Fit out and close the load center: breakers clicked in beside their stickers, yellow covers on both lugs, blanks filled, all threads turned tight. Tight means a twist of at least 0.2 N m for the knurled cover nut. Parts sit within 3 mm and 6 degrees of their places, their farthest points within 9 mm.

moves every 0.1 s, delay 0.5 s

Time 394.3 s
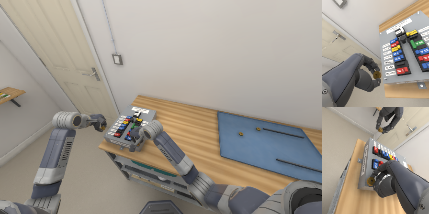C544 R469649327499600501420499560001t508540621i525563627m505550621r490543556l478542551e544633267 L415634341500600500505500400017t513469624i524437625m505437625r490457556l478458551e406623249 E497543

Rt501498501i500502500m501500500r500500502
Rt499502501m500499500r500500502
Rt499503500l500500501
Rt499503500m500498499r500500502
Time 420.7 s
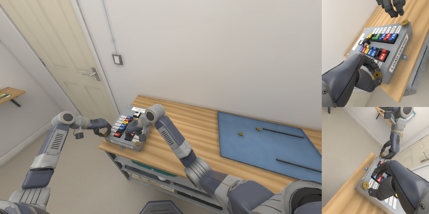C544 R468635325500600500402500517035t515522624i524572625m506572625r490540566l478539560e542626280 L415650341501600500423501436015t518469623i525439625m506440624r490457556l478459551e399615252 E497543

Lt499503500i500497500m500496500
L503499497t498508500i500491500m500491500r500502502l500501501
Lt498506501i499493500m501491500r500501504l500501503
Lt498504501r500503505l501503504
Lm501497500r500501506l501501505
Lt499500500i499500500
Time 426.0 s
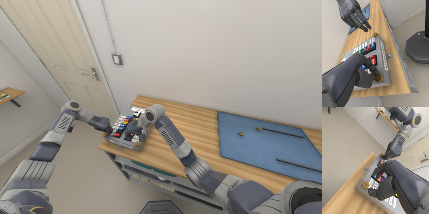C544 R467635325499600500402499517035t515522624i524572625m506572625r490540566l478539560e541626280 L416649341501600500400501500000t506446616i521445625m509443625r490457556l478458551e396603269 E497543

L499490498t508524503
L501485500t501500500i500501500m499500500r500500502
L502489500500500501500t497491500i500501500r500500502
Lt496489500
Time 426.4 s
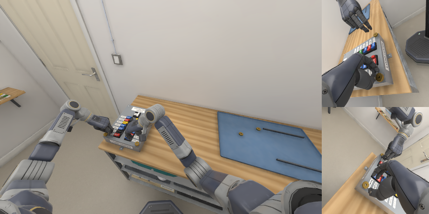C544 R467635325499600500402499517035t515522624i524572625m506572625r490540566l478539560e541626280 L415647341501600501400501500014t510460619i523431625m508431625r490459562l479461557e396602269 E497543

hold
hold
R512499500500504500500 L506497496500495500500
R526499503500508500500 L513495493500489500500
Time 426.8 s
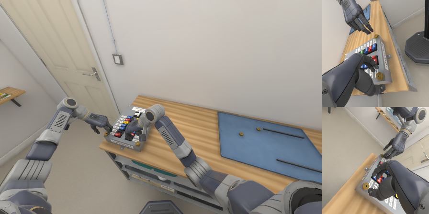C544 R468635325500600500402500517035t515522624i524572625m506572625r490540566l478539560e542626280 L415643341501600500400501500044t518487625i524428625m506428625r490459564l478461559e396601270 E497543

R541500505500513500500 L520493490500483500500
R551500506500516500500 L525491488500478500500e501519474
R555499506500517500500 L528491486500475500500e503521472
R555499507500517499500 L529491486500474500500e507522474
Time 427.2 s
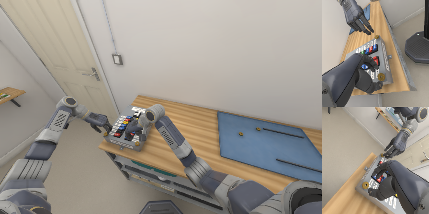C544 R468635325500600500402500518035t515522624i524572625m506572625r490540566l478539560e542626279 L415643341500600500400500499035t515478625i524428625m506428625r490459565l479461559e396602269 E497543

R554500508500517499500 L527491487500475500500e510520478
R554500508500517500500 L525491488500477500500e511517482
R555500507500517500500 L520493490500482499500e509513487
R555499507500517499500 L514495493500488499500
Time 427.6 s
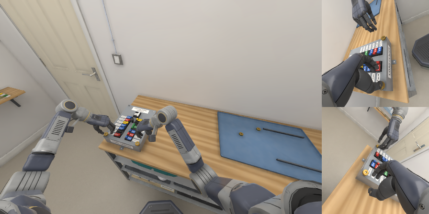C544 R486635328499600500407499538035t515522624i524572625m506572625r490540566l478539560e550631271 L423640337500600500404500471035t515478625i524428625m506428625r490459565l479461559e396610258 E497543

R555499507500517499500 L507497496500494500500
R555500507500517500500
R554500508500518500500
R554499508500518499500
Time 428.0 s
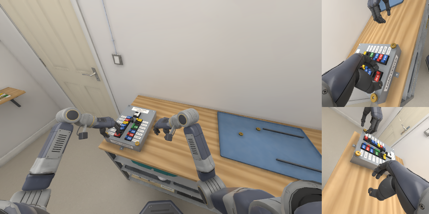C544 R510635332499600500420499561035t515522624i524572625m506572625r490540566l478539560e555635264 L434636332500600500420500440035t515478625i524428625m506428625r490459565l479461559e401618250 E497543

R554500507499517499500
R555500507500517500500
R555500507500517500500
R555499507500517499500
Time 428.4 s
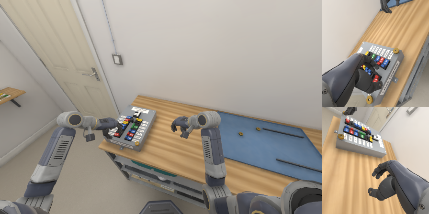C544 R534635335499600500439499579035t515522624i524572625m506572625r490540566l478539560e558636260 L437635331500600500426500433035t515478625i524428625m506428625r490459565l479461559e401619249 E497543

R554499507500517499500
R554499507500517500500
R554499507500518500500
R554500507500518499500
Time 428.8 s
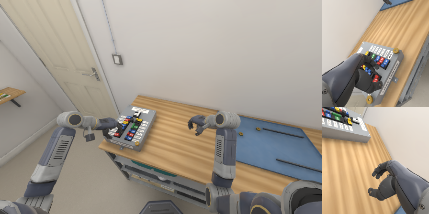C544 R557635339499600500462500592035t515522624i524572625m506572625r490540566l478539560e560635261 L437635331500600500425500433035t515478625i524428625m506428625r490459565l479461559e401619249 E497543

R554500507500517499500
R554499507501517499500
R554499507501517499500
R554499507500518500500
